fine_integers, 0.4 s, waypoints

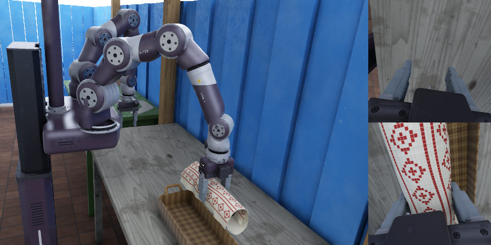R 364 -448 152, 1 1 -100, -100 -3 -1, 68. L 266 255 146, 0 0 -100, 100 1 0, 60. Base. Camera -75 -1128 653, 40 86 -32, 91 -40 7
36423,-44750,15218,-22391,21819,25,6821,26610,25453,14645,-22126,-22264,50,6038,0,0,0

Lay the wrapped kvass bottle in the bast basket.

34060,-47243,13376,-22485,21929,-114,5823,26602,25533,14621,-22046,-22289,93,6037,5,0,0
